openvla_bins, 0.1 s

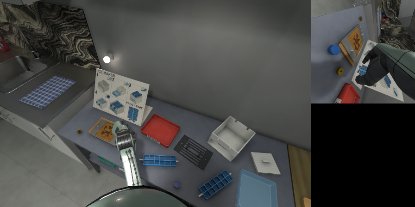R -172 165 920, 34 8 94, -87 -36 34, 34, tips 19 19 149, 20 93 150, 8 52 90, -13 48 80. Base. Head -18 47. Camera 881, 0 -68 -73

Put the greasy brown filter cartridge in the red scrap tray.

111 126 132 128 127 127 76 128 128 128 128 128 128 128 128 128 128 128 128 128 128 128 128 128
